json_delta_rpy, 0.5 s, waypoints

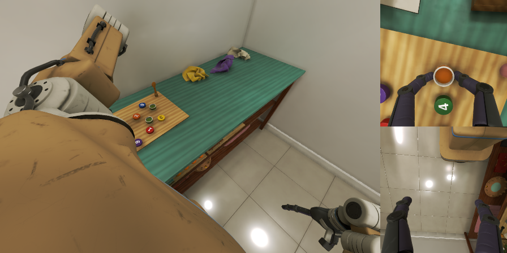R 407 -199 -23, 0 0 -100, 0 100 0, 126, tips 0 -74 146, 0 74 147. L 44 633 28, -18 -5 -98, -27 96 0, 36, tips 0 27 146, 0 -26 147. Base. Head 48 51. Camera 69 59 596, 42 47 -78, 74 -67 0

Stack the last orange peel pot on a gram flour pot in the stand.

{"right": {"position": {"x": -0.1, "y": 0.0, "z": 0.0}}, "left": {"position": {"x": -24.5, "y": 5.8, "z": 46.4}, "rotation": {"roll": 0.1, "pitch": 0.1, "yaw": -2.0}, "grip": 0.15, "thumb": {"thumb_x": 0.0, "thumb_y": -10.8, "thumb_z": -2.4}, "index": {"index_x": 0.0, "index_y": 15.8, "index_z": -4.3}}, "base": {"forward": 0.0, "left": 0.1, "turn_left": 0.0}, "head": {"pan": -0.1, "tilt": 0.0}}
